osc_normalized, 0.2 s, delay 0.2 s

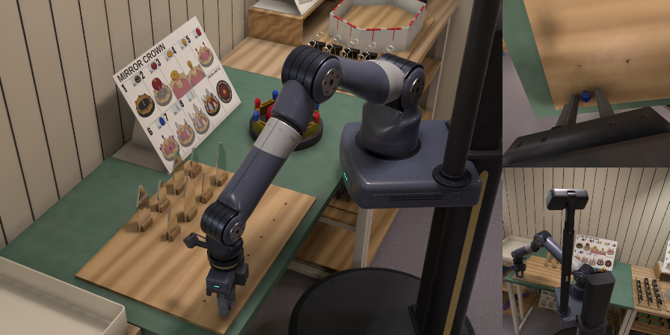R 472 418 24, -1 -1 -100, -32 -95 1, 34. Base. Camera 455 1448 1119, -3 -81 -59, -100 4 -1

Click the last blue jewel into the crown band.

[0.001, 0.000, -0.002, -0.002, -0.006, 0.000, 0.98, 0.000, 0.000, 0.000]
